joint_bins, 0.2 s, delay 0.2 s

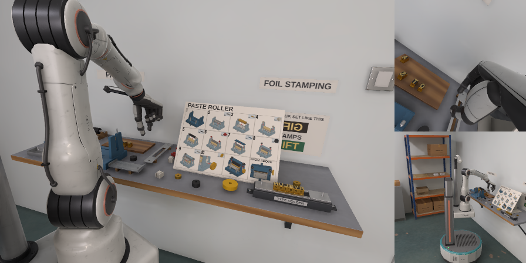R joints -38 -5 117 -32 36 25, 511 315 127, 4 2 -100, 94 33 5, 22, tips 22 36 177, 22 97 178, 9 61 105, -14 57 94, -30 56 84. Torso joints 355. Base. Camera -118 -447 452, 76 56 -33, 60 -80 2

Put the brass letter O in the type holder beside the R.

112 143 119 106 135 150 40 128 128 128 128 128 128 128 128 128 128 128 128 128 128 128 128 128 128 128
